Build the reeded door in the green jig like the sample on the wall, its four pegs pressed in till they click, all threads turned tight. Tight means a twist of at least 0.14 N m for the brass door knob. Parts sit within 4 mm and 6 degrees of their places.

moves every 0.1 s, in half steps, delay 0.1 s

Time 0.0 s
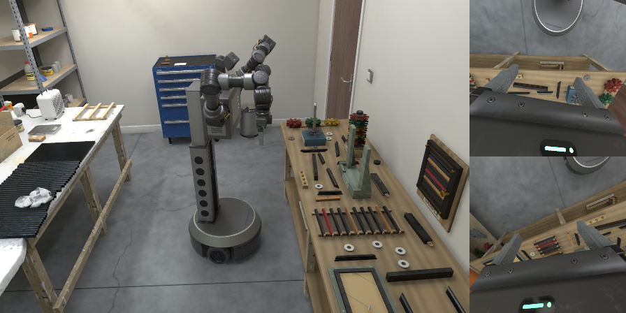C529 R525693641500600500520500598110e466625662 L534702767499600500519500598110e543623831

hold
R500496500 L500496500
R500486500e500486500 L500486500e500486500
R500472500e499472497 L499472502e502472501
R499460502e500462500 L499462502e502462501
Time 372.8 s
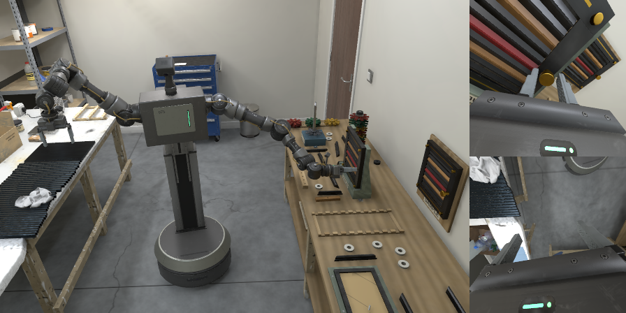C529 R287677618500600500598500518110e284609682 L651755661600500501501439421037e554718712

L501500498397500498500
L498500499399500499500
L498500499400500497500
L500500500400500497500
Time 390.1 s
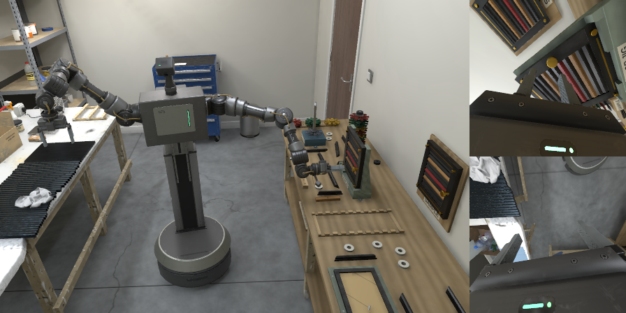C529 R287677618500600500598500518110e284609682 L634752661600499501499565576045e559695704

done
